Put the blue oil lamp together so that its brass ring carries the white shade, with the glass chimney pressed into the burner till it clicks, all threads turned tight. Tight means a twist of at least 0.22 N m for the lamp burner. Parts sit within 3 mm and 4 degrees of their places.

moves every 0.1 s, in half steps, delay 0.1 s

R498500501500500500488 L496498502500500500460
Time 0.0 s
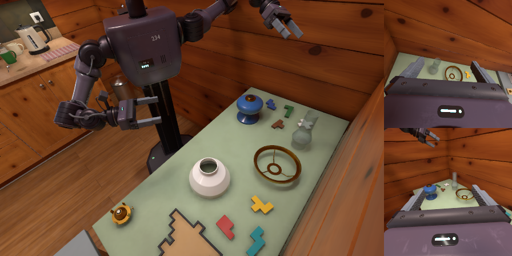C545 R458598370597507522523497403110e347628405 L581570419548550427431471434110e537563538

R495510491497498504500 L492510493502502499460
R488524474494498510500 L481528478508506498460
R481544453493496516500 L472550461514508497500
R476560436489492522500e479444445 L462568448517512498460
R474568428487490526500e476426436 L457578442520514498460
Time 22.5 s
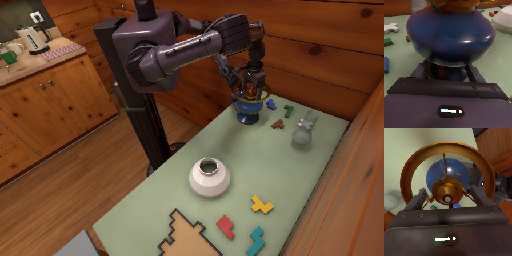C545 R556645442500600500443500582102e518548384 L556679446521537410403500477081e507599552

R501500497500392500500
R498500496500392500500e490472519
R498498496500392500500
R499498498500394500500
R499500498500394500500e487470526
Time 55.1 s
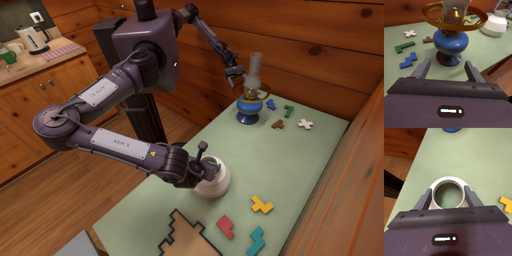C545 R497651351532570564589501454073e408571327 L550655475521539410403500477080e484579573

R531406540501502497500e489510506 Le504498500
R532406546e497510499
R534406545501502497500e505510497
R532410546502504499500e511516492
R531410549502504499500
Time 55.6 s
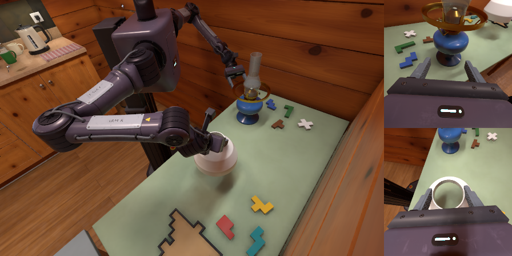C545 R507626362534569563588500452073e407575327 L550655475521539410403500477080e485579573

R532412553500504500500
R532412553499506498500
R533412555501508497500
R531414556502508499500e554504477
R531416556502508499500e565498473
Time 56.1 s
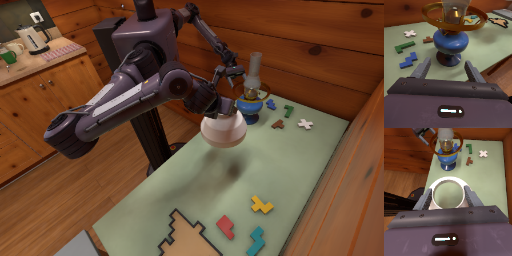C545 R516602377538570561585500447073e418576322 L550655476522539410403500477080e485579573

R531416556502508499500e572486474
R532414558502508499500
R532414558501508497500
R532416558501508497500
R533420560502508499500
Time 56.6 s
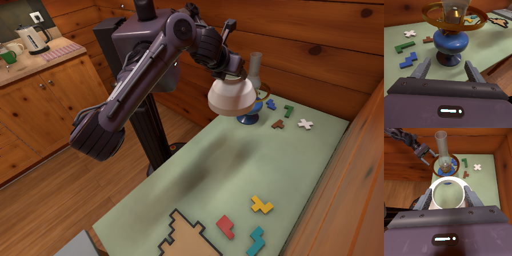C545 R526577395543569557580500440073e441569316 L550655476522539410403500477080e485579573

R535422563500508500500
R539430570500510500500
R544440576501510497500e600436527
R548452579501510497500e591436537
R549464580502510499500
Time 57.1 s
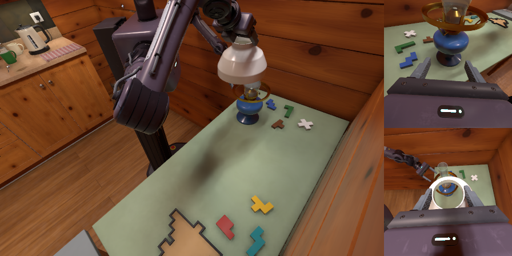C545 R538562413548569553574500433073e469552322 L550655476522539410403500477080e485579573

R551476584500510500500
R554486587500510500500
R556492586502510499500
R555496584502512499500
R545502569499510498500
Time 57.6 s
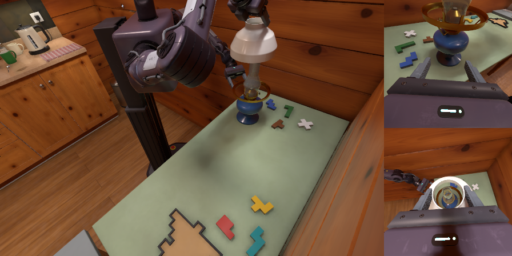C545 R555559439554569548566500425073e492539340 L551655476521539410403500477080e485579573

R527514545499506498500
R513516520
hold
hold
hold
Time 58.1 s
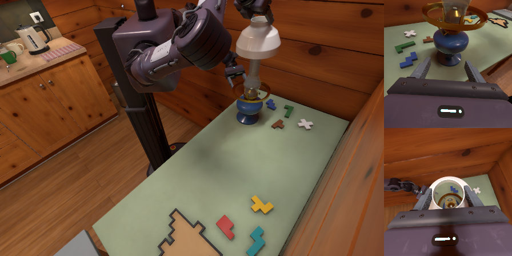C545 R558562444555569547565500424073e497538346 L550655476522539410403500477080e484579573

hold
hold
hold
hold
R495496496
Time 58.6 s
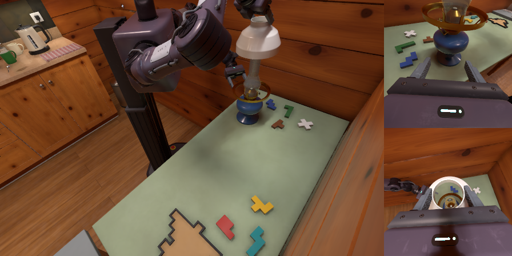C545 R558562444555569547565500424073e497538346 L550655476522539410403500477080e484579573

Re496496497
hold
hold
R495520496
R495544496
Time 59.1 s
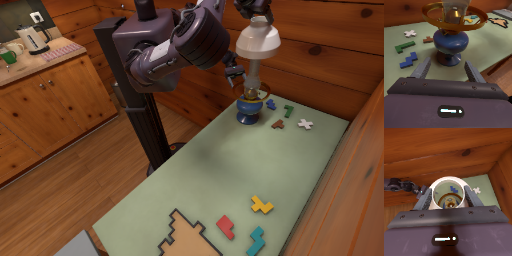C545 R558563444555569547565500424073e497538345 L550655476522539410403500477080e485578573

R495566496
R495578496503500501500
R496582497
R496580497
R495580498e505532493
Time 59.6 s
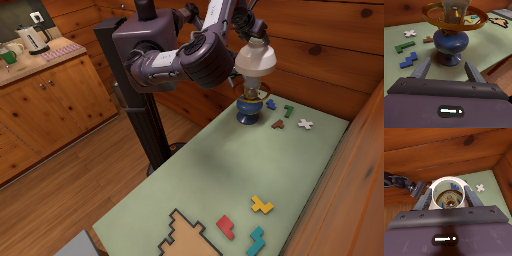C545 R558585443555569547565501424073e499549341 L550655476521539410403500477080e485578573

R495580498
R495578496
R495576496
R496562497
R496544497
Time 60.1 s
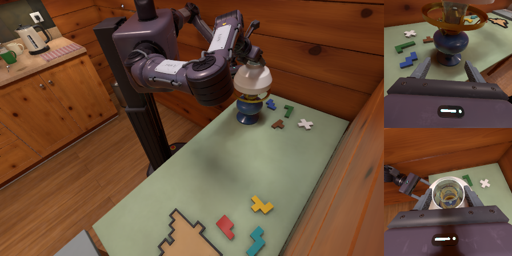C545 R558607443555569547565501424073e500559339 L550655476522539410403500477080e484579573

R496520497
hold
hold
R497496499
hold
hold
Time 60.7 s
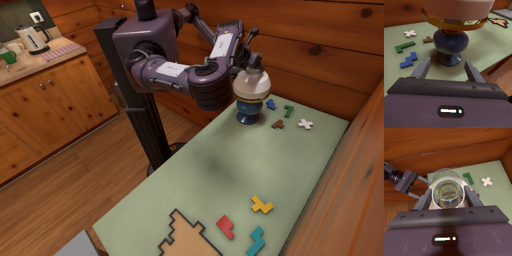C545 R557610444555569547565501424073e500560339 L550655476522539410403500477080e484579573

R499500498499500498500
R499504498
R497508499
R497512499
R496514497
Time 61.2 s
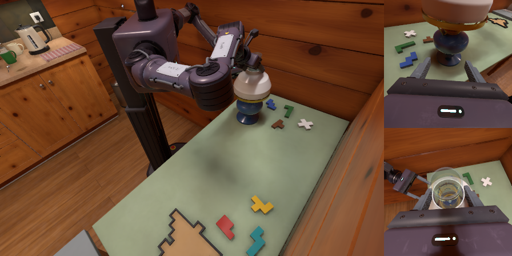C545 R558612444555569547565500424073e501561339 L550655476522539410403500477080e484579573

R496510497
hold
hold
R497500499499500498527
hold
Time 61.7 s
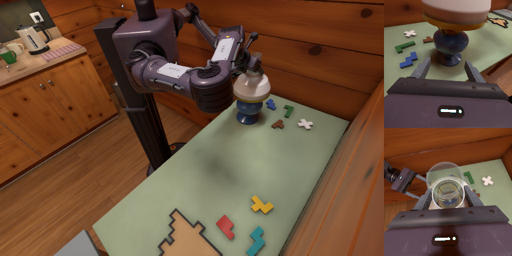C545 R558614444555569547565500424073e501562339 L550655476522539410403500477080e484579573

hold
hold
hold
hold
R495496496
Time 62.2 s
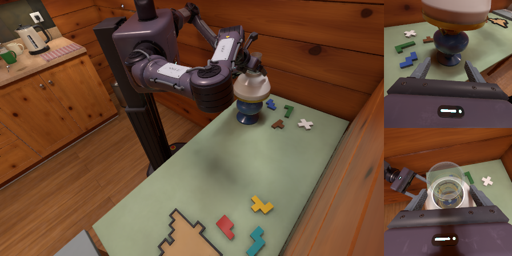C545 R558614444555569547565500424100e501562339 L550655476522539410403500477080e484579573

R486484487
R474468478
R460450465
R449438457e450470463
R445434455
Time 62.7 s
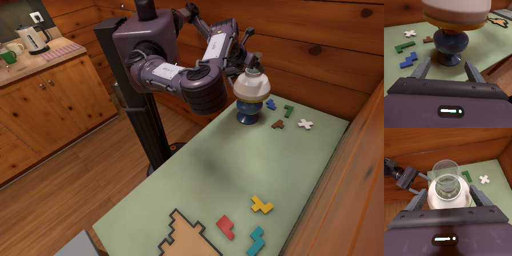C545 R548602436555569547565500424100e493558332 L550655476521539410403500477080e484579573

R449436457
R458450466
R470466475
R486480487
hold
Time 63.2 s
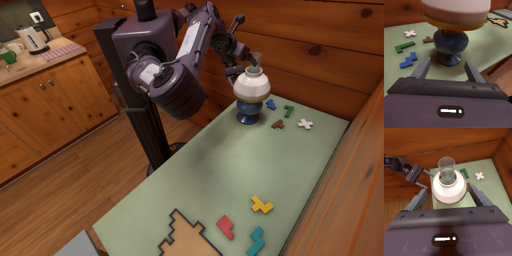C545 R541592429555569547565500424100e482554326 L550655476522539410403500477080e484579573

hold
R497500499
hold
hold
hold
